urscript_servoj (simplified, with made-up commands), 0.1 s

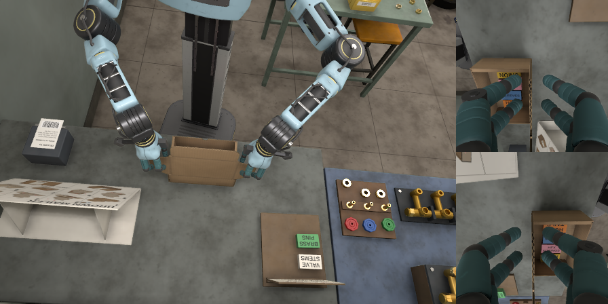R joints 66 3 -67 50 67 -85 -148, 562 2 185, -4 17 -99, -98 -18 1, 26, tips 18 -21 131, 19 21 131, -19 21 131, -19 -21 131. L joints 62 56 -73 89 82 -77 -139, 511 277 186, 3 -17 -99, 98 18 0, 26, tips 19 21 131, 19 -21 131, -19 -21 131, -19 21 131. Torso joints 854. Base. Camera 934 198 1062, -46 1 -89, -21 97 12
right: servoj([1.1543, 0.0466, -1.1770, 0.8685, 1.1674, -1.4768, -2.5907])
right: rq_move(196)
right: set_thumb([0.018, -0.021, 0.131])
right: set_index([0.019, 0.021, 0.131])
right: set_middle([-0.019, 0.021, 0.131])
right: set_ring([-0.019, -0.021, 0.131])
left: servoj([1.0890, 0.9753, -1.2781, 1.5534, 1.4354, -1.3369, -2.4302])
left: rq_move(197)
left: set_thumb([0.019, 0.021, 0.131])
left: set_index([0.019, -0.021, 0.131])
left: set_middle([-0.019, -0.021, 0.131])
left: set_ring([-0.019, 0.021, 0.131])
set_torso([0.854])
set_base([0.000, 0.000, 0.0000])

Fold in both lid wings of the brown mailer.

right: servoj([1.1531, 0.0481, -1.1767, 0.8727, 1.1669, -1.4764, -2.5881])
right: rq_move(195)
right: set_index([0.019, 0.022, 0.130])
right: set_middle([-0.019, 0.022, 0.131])
left: servoj([1.0904, 0.9724, -1.2780, 1.5484, 1.4368, -1.3399, -2.4332])
left: rq_move(196)
set_base([0.000, 0.000, 0.0001])
